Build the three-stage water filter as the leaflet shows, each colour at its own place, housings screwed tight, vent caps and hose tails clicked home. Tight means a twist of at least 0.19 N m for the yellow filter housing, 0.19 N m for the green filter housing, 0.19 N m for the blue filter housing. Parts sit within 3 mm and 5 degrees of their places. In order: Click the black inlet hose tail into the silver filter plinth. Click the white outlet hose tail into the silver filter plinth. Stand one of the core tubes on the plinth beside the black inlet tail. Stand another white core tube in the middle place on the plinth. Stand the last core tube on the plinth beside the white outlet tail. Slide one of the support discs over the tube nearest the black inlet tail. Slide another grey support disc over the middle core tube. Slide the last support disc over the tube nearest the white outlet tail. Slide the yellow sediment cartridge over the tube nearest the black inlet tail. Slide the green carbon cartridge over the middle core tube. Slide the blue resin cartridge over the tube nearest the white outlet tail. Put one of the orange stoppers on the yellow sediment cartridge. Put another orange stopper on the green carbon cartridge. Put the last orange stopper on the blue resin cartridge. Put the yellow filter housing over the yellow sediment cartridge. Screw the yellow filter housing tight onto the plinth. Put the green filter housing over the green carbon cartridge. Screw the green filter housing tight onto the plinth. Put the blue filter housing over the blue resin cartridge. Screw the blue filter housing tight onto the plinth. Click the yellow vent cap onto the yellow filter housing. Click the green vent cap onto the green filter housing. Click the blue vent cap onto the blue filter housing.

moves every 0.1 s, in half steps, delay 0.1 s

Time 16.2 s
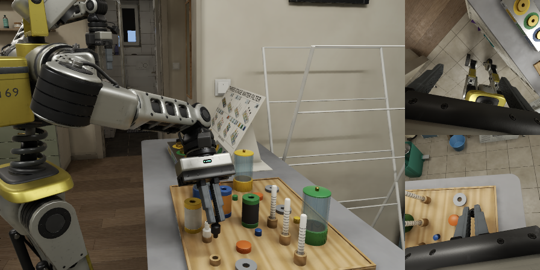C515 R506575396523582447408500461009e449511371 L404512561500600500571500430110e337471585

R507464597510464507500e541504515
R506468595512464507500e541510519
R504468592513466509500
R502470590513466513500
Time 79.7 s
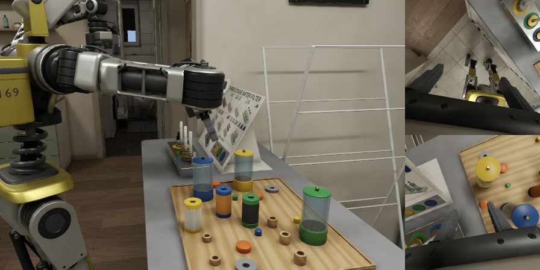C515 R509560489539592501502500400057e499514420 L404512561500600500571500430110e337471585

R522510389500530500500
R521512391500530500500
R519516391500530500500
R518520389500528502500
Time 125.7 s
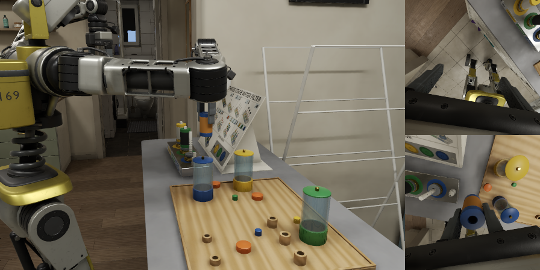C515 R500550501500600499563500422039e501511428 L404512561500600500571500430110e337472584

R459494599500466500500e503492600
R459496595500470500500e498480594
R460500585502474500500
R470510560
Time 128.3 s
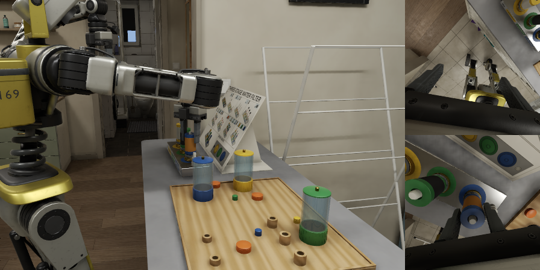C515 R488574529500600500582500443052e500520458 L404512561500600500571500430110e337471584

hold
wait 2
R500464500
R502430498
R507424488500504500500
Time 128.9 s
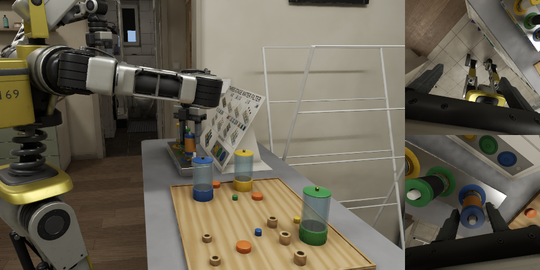C515 R488572529500600500582500443051e500519458 L404512561500600500571500430110e337471584

R514440473500510500495
R528464446500518500500
R537486420500526502500
R543500405500532502500
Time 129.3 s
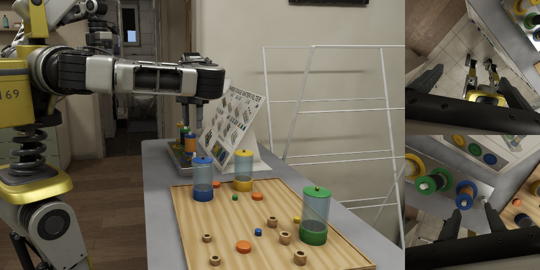C515 R491559523501600500578500437046e502513452 L404512561500600500571500430110e337471584

R543506401498534500500
R541506401498536500500
R537506400500536500500
R535508398500534500500
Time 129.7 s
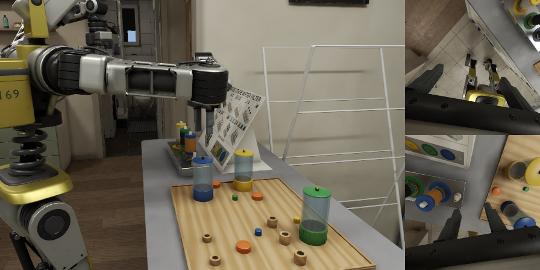C515 R500560502500600500559500419046e501513430 L404512561500600500571500430110e337471584

R535508396500534500500
R533508396500534500500
R529508396498534500500
R527512398498534502500
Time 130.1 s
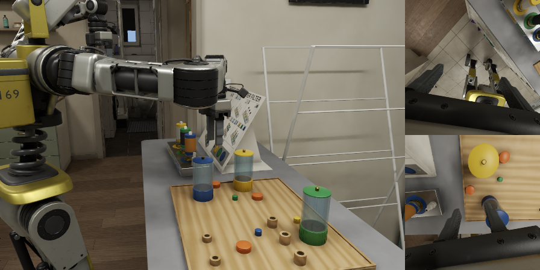C515 R508561479500600501536500407046e494511408 L404512561500600500571500430110e337471584

R525518397500534500500
R523528397500534500500
R519536399498532500500
R519538401498532500500e449484450
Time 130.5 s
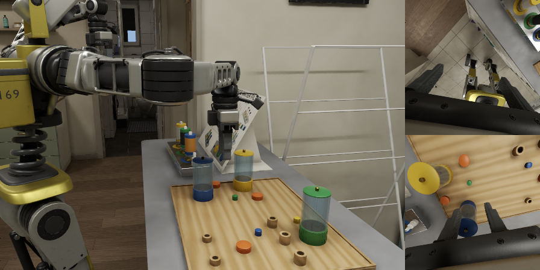C515 R514565457500600500511500401046e482507392 L404512561500600500571500430110e337471584

R517540401500532500500e449488456
R513540403500532500500
R511542401500532500500
R509542400500532500500
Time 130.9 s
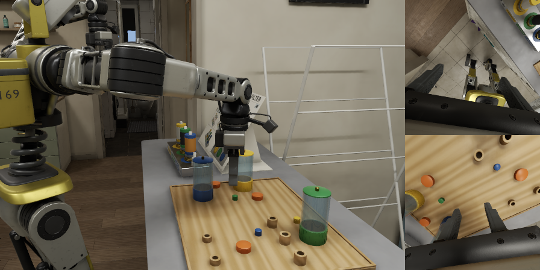C515 R518574435500600500486500401046e471503382 L404512561500600500571500430110e337471584

R509540400500530500500
R507540402500526500500
R504542408498520500500
R501538430498512500500
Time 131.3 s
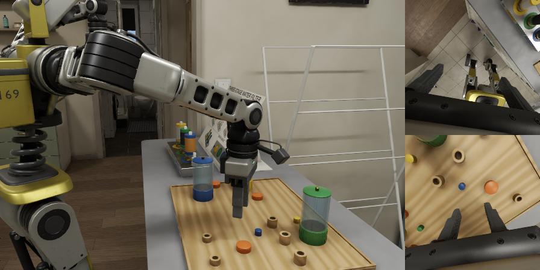C515 R520583413499600500464500407046e464500377 L404512561500600500571500430110e337471584

R501532454e492506495
R500518476
hold
hold
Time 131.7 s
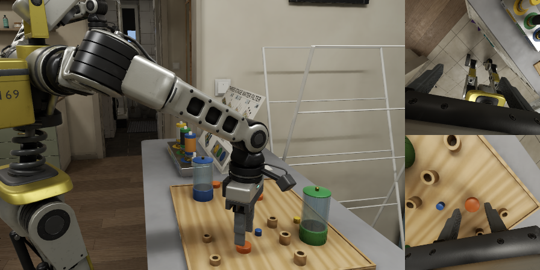C515 R520590402499600500459500409046e462501376 L404512561500600500571500430110e337471584

hold
R500518502
R500534502
R500534502
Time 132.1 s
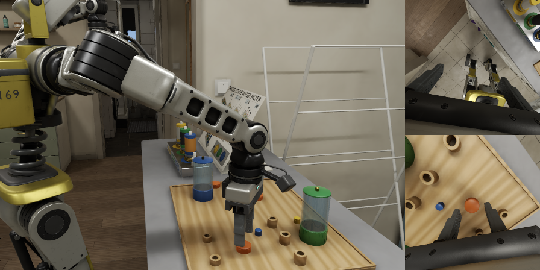C515 R520591402500600500459499409046e463501377 L404512561500600500571500430110e337471584

R502524502
R500512500
R500504500
hold
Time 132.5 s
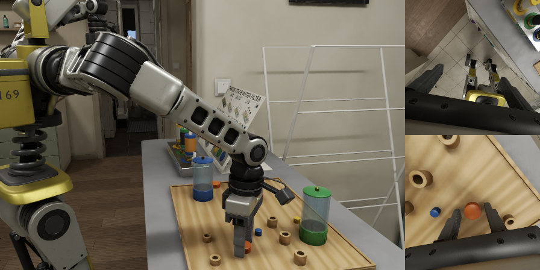C515 R520597402499600499459499409046e465502378 L404512561500600500571500430110e337471584

R500500500500498498479
hold
R500500500500500500500
hold
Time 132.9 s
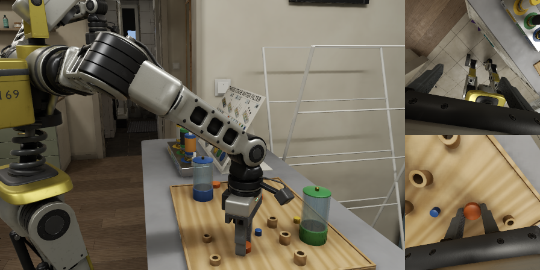C515 R520597402500600500460500408031e465501378 L404512561500600500571500430110e337471584

hold
hold
R500470500
R498442504
R492432524500494500500
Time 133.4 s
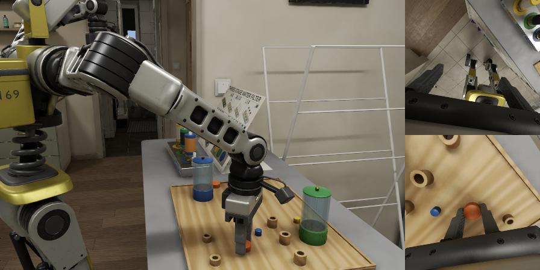C515 R520595402500600500460500408031e464501378 L404512561500600500571500430110e337471584

R489434549500486500500
R483442573500478502500e496502498
R478450589500474502500
R477456597500472500500
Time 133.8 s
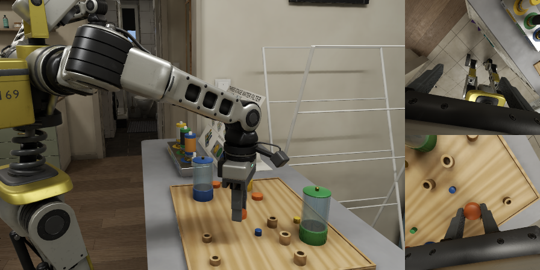C515 R517580412500600499469500405031e461499376 L404512561500600500571500430110e337471584

R475458599500472500500
R475458599502472500500
R475458599502472502500
R477458599500470502500
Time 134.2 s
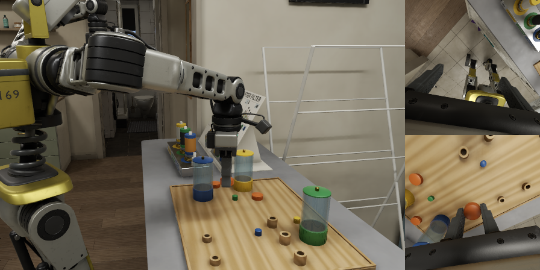C515 R512571433501600500490500401031e467501379 L404512561500600500571500430110e337471584

R477458599500470500500
R475464601502472500500
R475472603500472500500
R475484605500470500500
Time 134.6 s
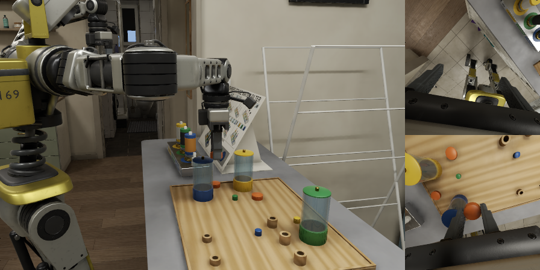C515 R506562455500600500512500401031e479505388 L404512561500600500571500430110e337471584

R475494607500468500500
R475498607502468500500e560518592
R475498607502470500500
R475496607500470500500
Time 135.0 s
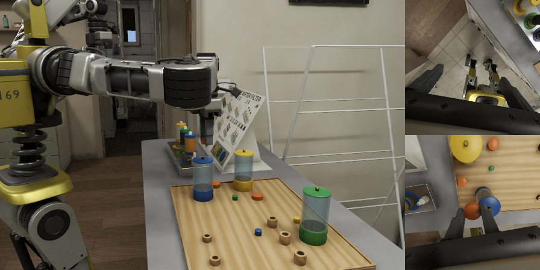C515 R501559478500600500535500406031e493511407 L404512561500600500571500430110e337471584

R473498606500470500500
R475498607502468500500
R473498606502468500500
R473498606500470500500
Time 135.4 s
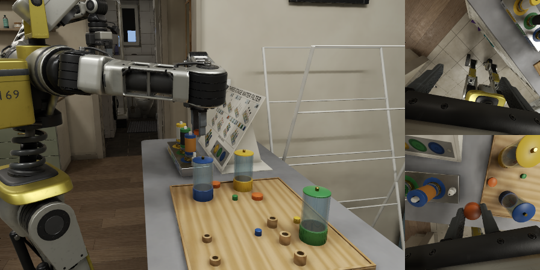C515 R495559501500600500556500417031e501514430 L404512561500600500571500430110e337471584

R475498607500470500500
R475498607502468500500
R473498606502468500500
R473500606502470500500
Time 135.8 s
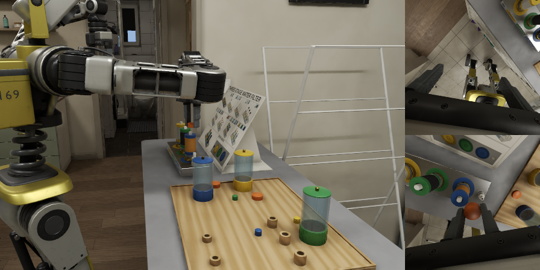C515 R489558525500600499574500433031e501515455 L404512561500600500571500430110e337471584

R475500607500470498500
R475500607500468498500
R475500607502470500500
R475502605502476500500
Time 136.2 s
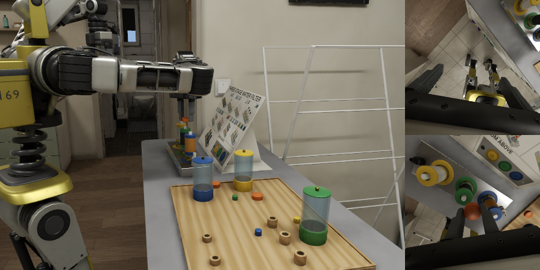C515 R483558548500600499588499452031e493513478 L404512561500600500571500430110e337471584

R477504599502482500500
R483510579502490500500
R488516553
R496512526502500498500
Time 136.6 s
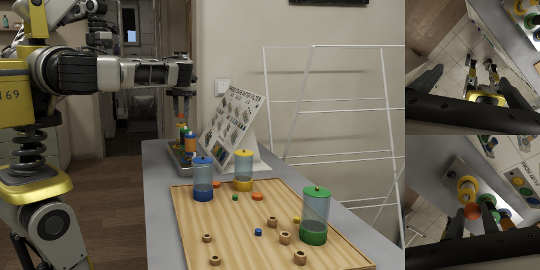C515 R477559568500600499594500465031e479511497 L404512561500600500571500430110e337471584

R499506508
hold
hold
R502514500
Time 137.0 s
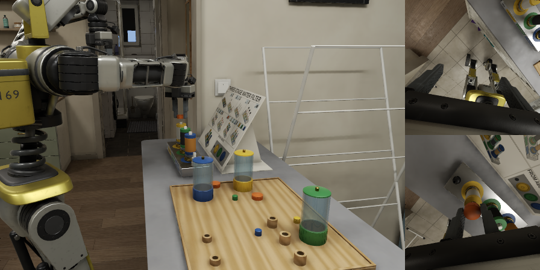C515 R476561572501600500594499465031e475511500 L404512561500600500571500430110e337471584

R502528500
R502530500
R502522502
hold
